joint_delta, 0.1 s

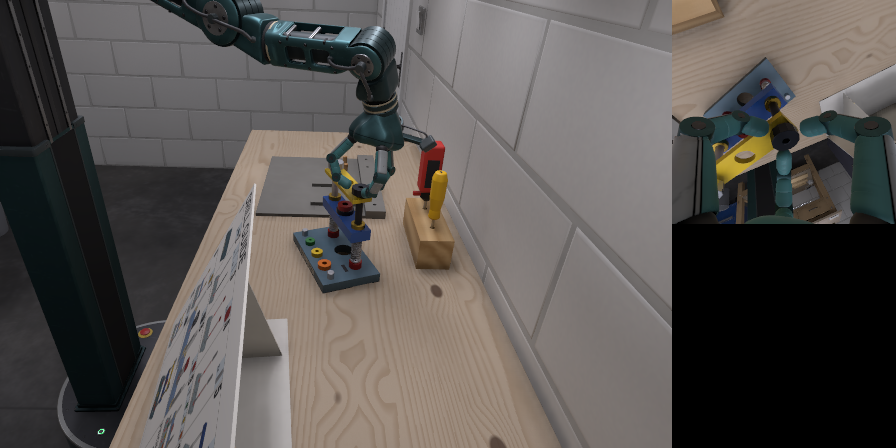R joints 28 62 28 21 -83 109, 589 -277 183, -23 -20 -95, -72 -63 30, 38, tips 0 -27 135, 24 14 135, -23 14 136. Torso joints 812. Base. Camera 500 -1008 547, 6 86 -51, 100 -4 4

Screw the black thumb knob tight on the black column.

R500498502511402260501t500499501i500500501m499500501 B500500500
